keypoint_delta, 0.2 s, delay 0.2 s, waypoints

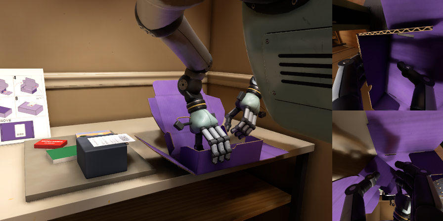R 245 252 896, -51 82 -26, 46 0 -89, 35, tips 0 -27 145, 23 25 146, 0 26 146, -23 25 146. L 143 289 714, 29 88 -38, -39 47 79, 49, tips 0 31 142, 23 -36 146, 0 -36 146, -23 -36 146. Base. Camera 321, 0 20 98, 100 -2 0

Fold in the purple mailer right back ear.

R460518499502500494498500502t500501500i500500500m500500500r500500500 L500509498501501498504493491t500507502i500501500m500501500r500501500 B500501500
